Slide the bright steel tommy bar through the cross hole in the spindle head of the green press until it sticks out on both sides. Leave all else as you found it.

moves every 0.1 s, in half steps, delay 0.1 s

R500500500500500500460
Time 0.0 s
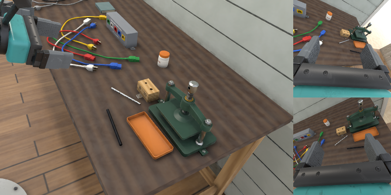C543 R463571369580536548545518412094 L419587434596519522527468409094

R504506505499502502460
R507516514499508502460
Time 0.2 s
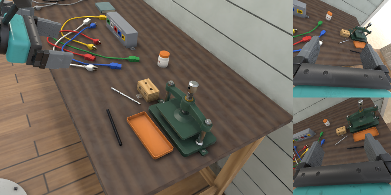C543 R463571369580536548545518412089 L419587434596519522527468409094

R515526524498514503460
R523534531498518506465
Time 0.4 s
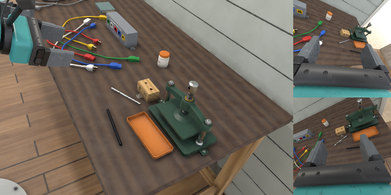C543 R464574371581537545541518411071 L419587434596519522527468409094

R529544540497520508500
R535552546496524510500
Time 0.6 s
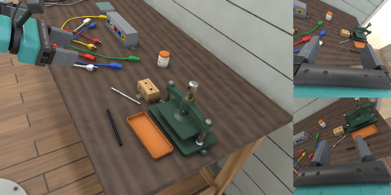C543 R467578375583539539534518408053 L419587434596519522527468409094

R542560553495530511500
R545562555494532510500
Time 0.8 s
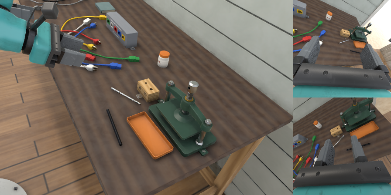C543 R471584380585543530524518405040 L419587434596519522527468409094

R547564556494532510500
R549566557495532511500
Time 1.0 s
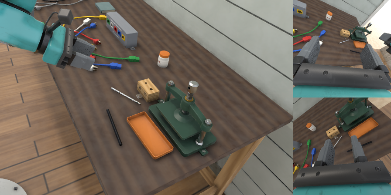C543 R476591386586547518512516402040 L419587434596519522527468409094

R549566557495532511500
R546566558495532511500
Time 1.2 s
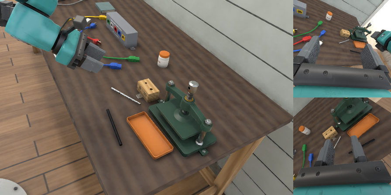C543 R481598392586551506499514401040 L419587434596519522527468409094

R542566557495534511500
R538564560495534511500
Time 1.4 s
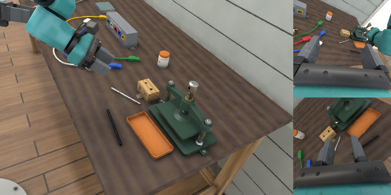C543 R486605399583555495486512402040 L419587434596519522527468409094

R531564560495532511500
R522564562496530510500
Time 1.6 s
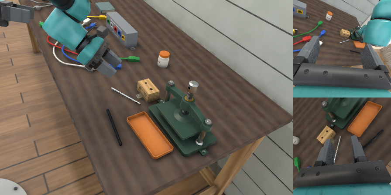C543 R490613405579558483473509404040 L419587434596519522527468409094

R514560559495528508500
R507554556495526508500
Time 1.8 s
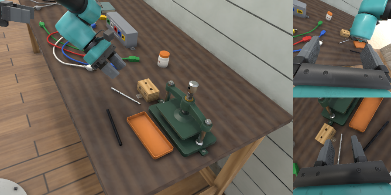C543 R492620412575561473461506408040 L419587434596519522527468409094

R500544548497522508500
R496538540498518506500
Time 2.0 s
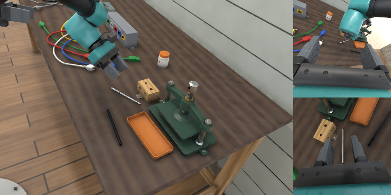C543 R492625418570563465453503412040 L419587434596519522527468409094

R495528530498514503500
R496520521498510503500
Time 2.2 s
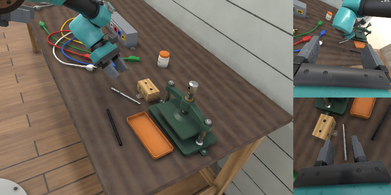C543 R491629422566564460447501415040 L419587434596519522527468409094

R499512513
R500506504500502500500
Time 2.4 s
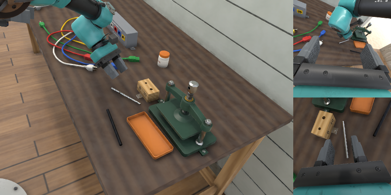C543 R491631424564564457444500417040 L419587434596519522527468409094

R500500500
hold
R500500500500500500484
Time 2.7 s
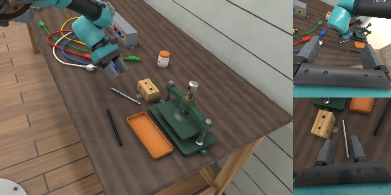C543 R491631424564564457444500417040 L419587434596519522527468409094

R505508496
R511520490
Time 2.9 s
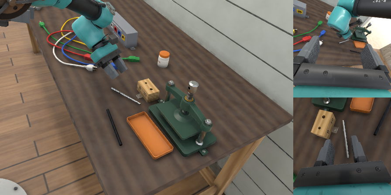C543 R491631424564564457444500417037 L419587434596519522527468409094

R520534484
R526546478
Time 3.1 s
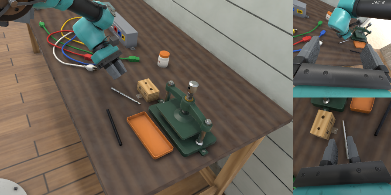C543 R492633423564564457444500417024 L419587434596519522527468409094

R528550478
R525548480500498500500
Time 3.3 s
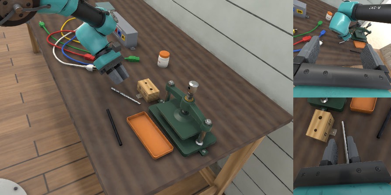C543 R495638421564564457444500417024 L419587434596519522527468409094

R519540486
R514532490
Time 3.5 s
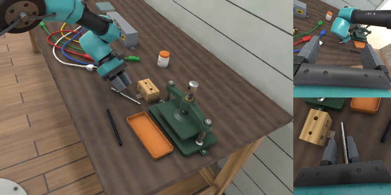C543 R498643419564564457444500417024 L419587434596519522527468409094

R510526492
R506522494
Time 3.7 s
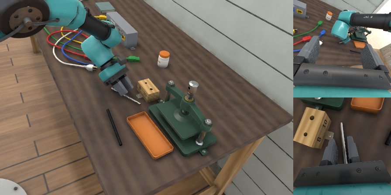C543 R499647418564564457444500417024 L419587434596519522527468409094

R504514498
hold
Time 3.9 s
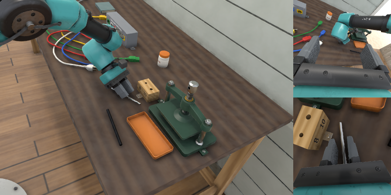C543 R500650417564564457444500417024 L419587434596519522527468409094

R502504501500500500476
hold
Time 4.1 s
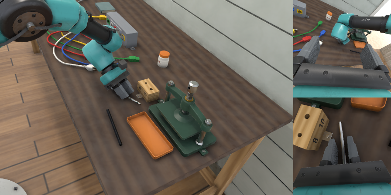C543 R500650417564564457444500417024 L419587434596519522527468409094

hold
hold
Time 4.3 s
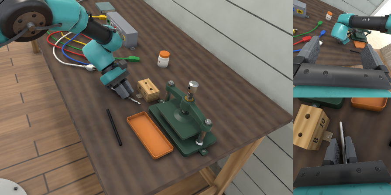C543 R500650417564564457444500417013 L419587434596519522527468409094

hold
hold
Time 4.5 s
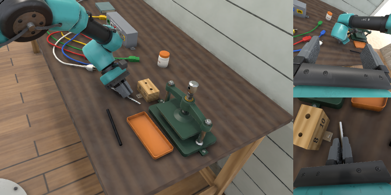C543 R500650417564564457444500417007 L419587434596519522527468409094

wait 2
R499490497
R499472497502500501500
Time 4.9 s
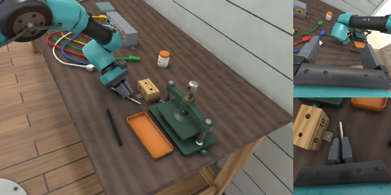C543 R500650417564564457444500417006 L419587434596519522527468409094

R502450497502498501500
R503438495503496502500
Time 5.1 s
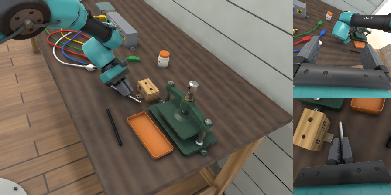C543 R500646417564564458445500417006 L419587434596519521527468409094

R505432489511492502500
R507430481519488503500
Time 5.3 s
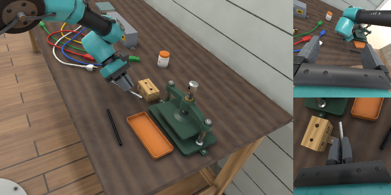C543 R501639416564566461446502416006 L419587434596519521527468409094

R512444474526484505500
R513464473528482504500
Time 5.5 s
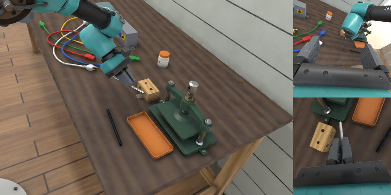C543 R502631414565569470451508413006 L419587434596519521527468409094

R512480470528482504500
R512486470530482505500
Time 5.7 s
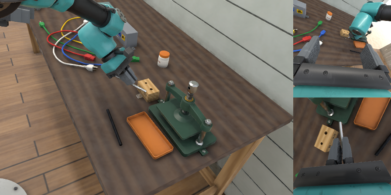C543 R503628411566573482457517412006 L419587434596519521527468409094

R513488468533484504500
R512488470533484504500
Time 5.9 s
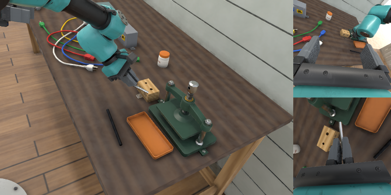C543 R505627407565575495462527411006 L419587434596519521526468409094

R512488470534486503500
R513488468534486503500
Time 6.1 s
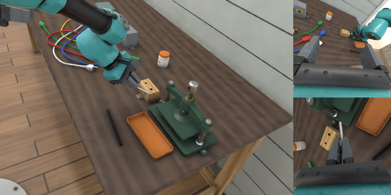C543 R506625404564576508466537413006 L419587434596519521526468409094

R513486468534486503500
R512484470532488502500
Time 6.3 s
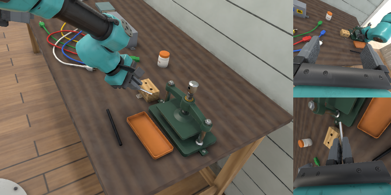C543 R508624401563575521470548417006 L419587434596519521526468409094

R513484468532488502500
R512486467532488502500
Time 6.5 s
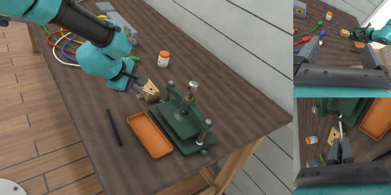C543 R509622398561572533474558423006 L419587434596519521526468409094

R512484467533488500500
R512484467535488501500
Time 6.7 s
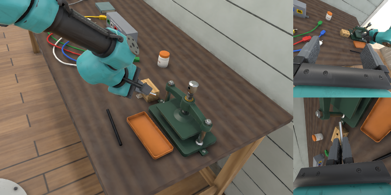C543 R510621395560569541476565428006 L419587434596519521526468409094

R513484465533488500500
R514482466534488498500
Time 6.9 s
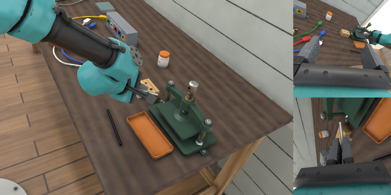C543 R512619390557561555479576438006 L419587434596519521527468409094

R514480466534488498500
R514482466533486497500
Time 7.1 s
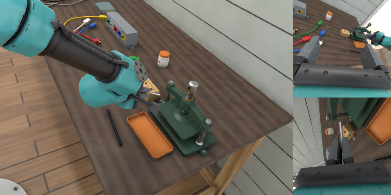C543 R513617387555555562482581445006 L419587434596519521527468409094

R513482465533486497500
R513482465534486495500
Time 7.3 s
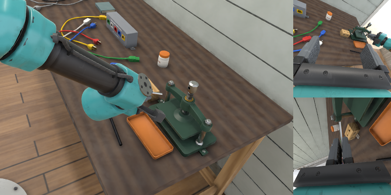C543 R515614383552544573486589457006 L419587434596519521527468409094

R512480467534486495500
R512482467532486494500
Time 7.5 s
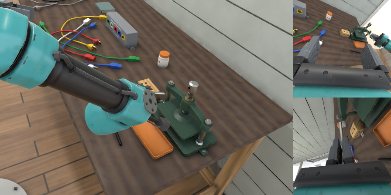C543 R517612379548533581489594468006 L419587434596519521527468409094

R513480465532486494500
R514482466530484493500
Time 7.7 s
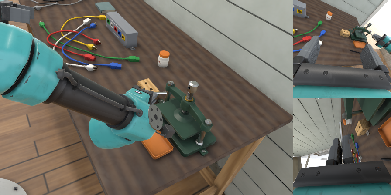C543 R518610375545522587493597479006 L419587434596519521527468409094

R524482477527484491500
R535486489523488493500
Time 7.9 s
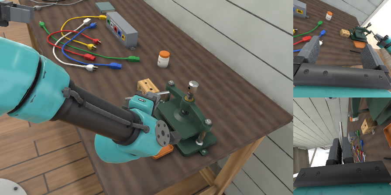C543 R519608372541514590495599487006 L419587434596519521527468409094

R543490504517492496500
R544496514508496498500
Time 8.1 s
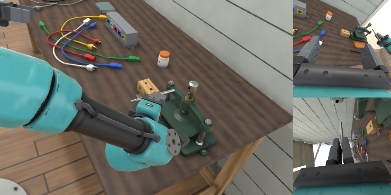C543 R524607371536503593499600497006 L419587434596519522527468409094

R534498517504498498500
R521498511
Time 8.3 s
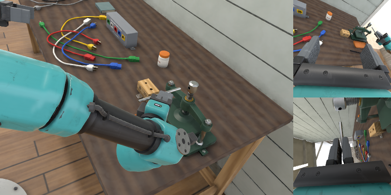C543 R528606373534500594500600500006 L419587434596519522527468409094

R511500505
R508500503
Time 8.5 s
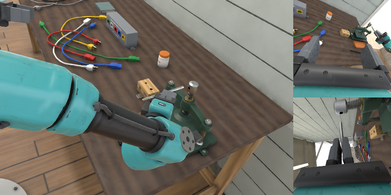C543 R530606374534500594500600500006 L419587434596519522527468409094

hold
hold
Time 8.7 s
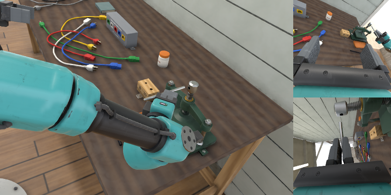C543 R531606374534500594500600500006 L419587434596519522527468409094

hold
R508504503
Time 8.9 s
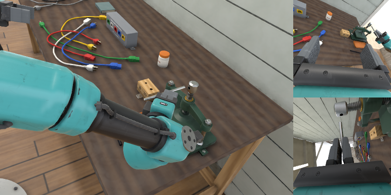C543 R531606374534500594500600500006 L419587434596519522527468409094

R514506504
R512506503
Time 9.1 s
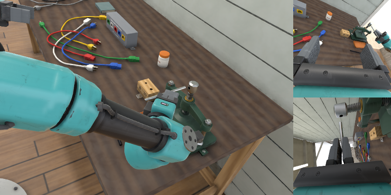C543 R532607375534500594500600500006 L419587434596519522527468409094

R508504503
hold
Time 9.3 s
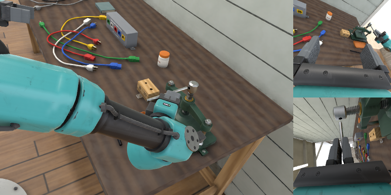C543 R533607375534500594500600500006 L419587434596519522527468409094

R503500502
hold
